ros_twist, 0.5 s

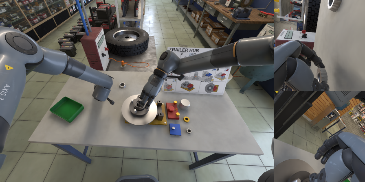R 451 -66 1024, -7 29 -96, -83 51 21, 32, tips 17 23 124, 26 71 124, 6 71 125, -13 40 66. L 650 246 899, 25 63 -74, -96 25 -11, 18, tips 16 -21 123, 25 -67 125, 6 -45 63, -14 -43 57. Head -2 49. Camera 129 -3 1480, 66 -2 -75, -4 -100 0

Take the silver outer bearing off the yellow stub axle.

right_twist: {linear: {x: 0.000, y: 0.000, z: 0.000}, angular: {x: 0.00, y: 0.00, z: 0.00}}
right_gripper: {position: 0.032}
right_thumb: {thumb_x: 0.000, thumb_y: 0.000, thumb_z: 0.000}
right_index: {index_x: 0.000, index_y: 0.000, index_z: 0.000}
right_middle: {middle_x: 0.000, middle_y: 0.000, middle_z: 0.000}
right_ring: {ring_x: 0.000, ring_y: 0.000, ring_z: 0.000}
left_twist: {linear: {x: 0.001, y: 0.001, z: -0.006}, angular: {x: 0.01, y: 0.00, z: -0.01}}
left_gripper: {position: 0.004}
left_thumb: {thumb_x: 0.004, thumb_y: -0.001, thumb_z: 0.001}
left_index: {index_x: 0.000, index_y: 0.000, index_z: 0.000}
left_middle: {middle_x: 0.000, middle_y: 0.000, middle_z: 0.000}
left_ring: {ring_x: 0.000, ring_y: 0.000, ring_z: 0.000}
head: {pan: 0.00, tilt: 0.00}
